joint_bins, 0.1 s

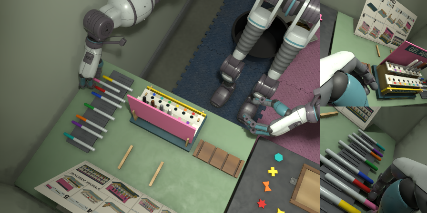R joints 16 29 14 100 35 -67 -16, 616 -506 22, 2 -7 -100, 99 11 1, 22, tips 21 36 153, 29 79 155, 6 79 154. L joints 0 21 0 133 57 -70 49, 442 86 163, -12 -88 -47, -95 -3 31, 40, tips 21 -28 153, 30 -88 155, 6 -88 154. Torso joints 526. Camera 927 47 1147, -30 -22 -93, -57 82 -1

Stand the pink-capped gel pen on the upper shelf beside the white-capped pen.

128 128 128 129 128 128 128 33 128 130 128 128 126 128 128 126 128 128 128 128 128 128 128 128 86 128 128 128 128 128 128 128 128 128 128
